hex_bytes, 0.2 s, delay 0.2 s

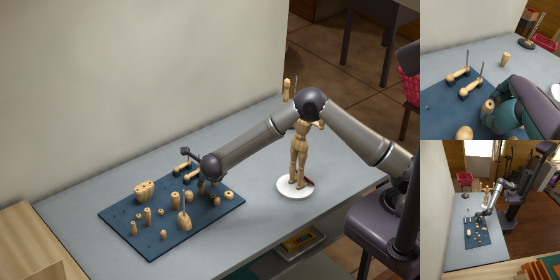R -23 1452 1657, -34 93 16, 43 0 90, 8, tips 15 31 124, 16 64 125, 6 44 72, -10 40 64, -21 39 57. Base. Camera 1517, 0 61 79, 100 0 0

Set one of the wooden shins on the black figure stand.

86A8026F97DC807810FFF8008008008008008008018007EC8018007EA800800800800800800
